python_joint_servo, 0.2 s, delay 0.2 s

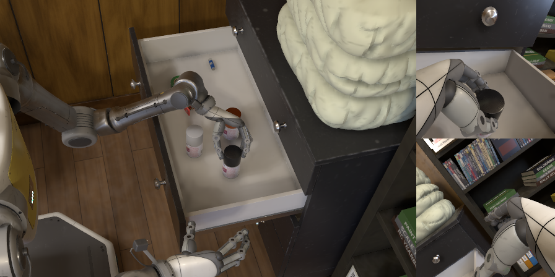R joints -2 53 -30 144 -20 -46 136, 506 -198 294, 56 77 -29, 82 -55 13, 104, tips 9 -10 133, 25 112 135, 7 113 135, -11 113 131. L joints 20 13 -5 103 44 -72 28, 655 137 88, -6 -68 -73, -100 9 0, 45, tips 13 -19 134, 25 -80 135, 6 -81 135, -11 -76 131. Torso joints 452. Camera 310 -728 1335, 18 59 -79, 97 -25 3
right.servo_j([-0.031, 0.931, -0.528, 2.508, -0.346, -0.797, 2.371])
right.gripper.move(0.104)
right.move_thumb(0.009, -0.010, 0.133)
right.move_index(0.025, 0.112, 0.135)
right.move_middle(0.007, 0.113, 0.135)
right.move_ring(-0.011, 0.113, 0.131)
left.servo_j([0.344, 0.229, -0.084, 1.792, 0.772, -1.260, 0.489])
left.gripper.move(0.045)
left.move_thumb(0.013, -0.019, 0.134)
left.move_index(0.025, -0.080, 0.135)
left.move_middle(0.006, -0.081, 0.135)
left.move_ring(-0.011, -0.076, 0.131)
torso.move(0.452)

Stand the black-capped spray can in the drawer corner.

left.servo_j([0.365, 0.271, -0.113, 1.850, 0.820, -1.304, 0.533])
left.gripper.move(0.029)
left.move_thumb(0.015, -0.039, 0.130)
left.move_index(0.024, -0.067, 0.133)
left.move_middle(0.006, -0.072, 0.133)
left.move_ring(-0.011, -0.073, 0.131)
